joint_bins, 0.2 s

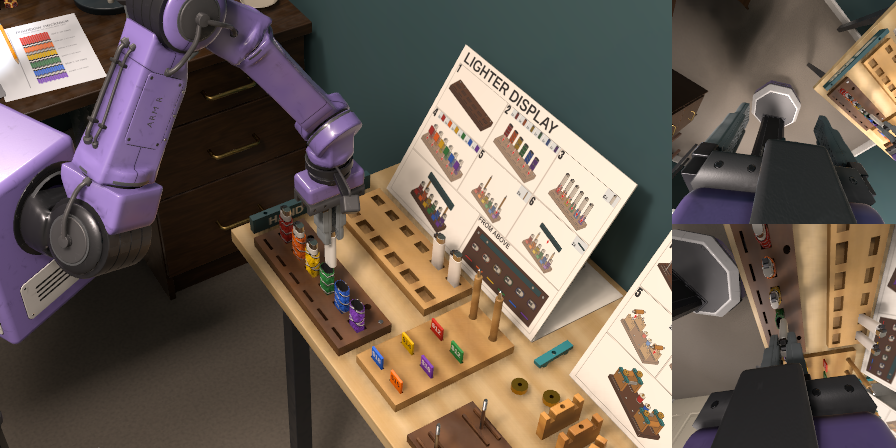R joints 152 3 -16 120 19 -38 -78, 424 -346 144, 1 -1 -100, 90 -44 1, 12. L joints 151 -3 36 84 8 -84 66, 491 17 324, 0 0 -100, 4 -100 0, 94. Torso joints 741. Base. Camera -503 -968 1225, 60 40 -69, 55 -84 0

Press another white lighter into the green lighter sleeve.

129 128 128 129 128 129 128 0 129 128 128 129 128 128 128 255 128 128 128 128
